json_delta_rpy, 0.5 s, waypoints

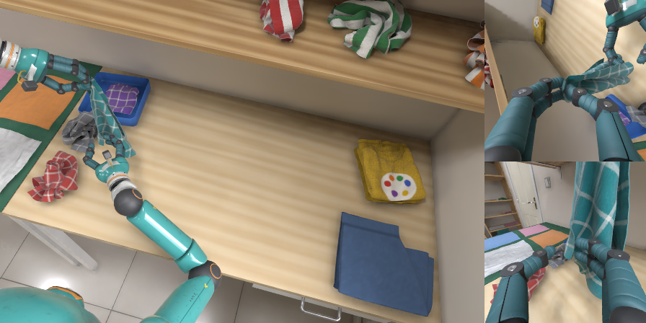R 577 100 997, 69 72 -10, 72 -69 -1, 29, tips 0 -24 145, 12 23 146, -12 23 146. L 618 99 1204, 34 -68 -65, -29 58 -76, 0, tips 0 6 142, 12 -9 145, -12 -8 145. Base. Camera 109 -404 1842, 53 8 -84, 25 -97 6

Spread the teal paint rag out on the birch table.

{"right": {"position": {"x": 22.5, "y": 15.3, "z": -3.9}, "thumb": {"thumb_x": 0.0, "thumb_y": 0.7, "thumb_z": 0.2}, "index": {"index_x": 0.0, "index_y": 0.0, "index_z": 0.1}, "middle": {"middle_x": 0.0, "middle_y": 0.0, "middle_z": 0.1}}, "left": {"position": {"x": 0.0, "y": 0.0, "z": 0.1}, "thumb": {"thumb_x": 0.0, "thumb_y": -20.9, "thumb_z": -12.2}, "index": {"index_x": 0.0, "index_y": 19.8, "index_z": -10.1}, "middle": {"middle_x": 0.0, "middle_y": 19.8, "middle_z": -10.0}}}
